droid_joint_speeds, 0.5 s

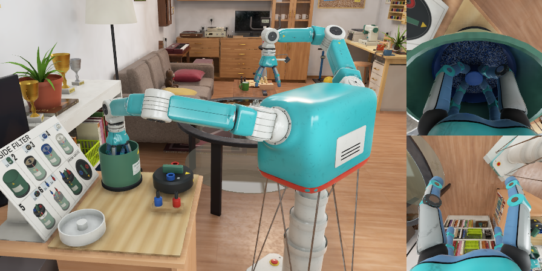R joints 127 66 -96 101 -55 90 147, 427 -208 320, 0 0 -100, 0 100 0, 126, tips 0 -73 123, 72 0 123, 0 72 123, -72 0 123. L joints 92 77 -103 66 -67 74 -47, 525 536 105, 0 0 -100, 64 -77 0, 25, tips 0 18 122, 19 0 122, 0 -20 122, -19 0 123. Torso joints 343. Base. Camera -588 1041 685, 71 -59 -38, -64 -77 0

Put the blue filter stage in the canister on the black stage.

[0.00, 0.00, 0.00, 0.00, 0.00, 0.00, 0.00, 0.00, 0.000, 0.000, 0.000, 0.000, 0.000, 0.000, 0.000, 0.000, 0.000, 0.000, 0.000, 0.000, -0.01, 0.00, 0.00, 0.00, 0.00, -0.01, 0.00, 0.87, 0.000, 0.064, 0.047, 0.086, 0.000, 0.076, 0.000, -0.086, 0.075, -0.088, 0.000, 0.078, 0.000, 0.000, 0.000, 0.000]
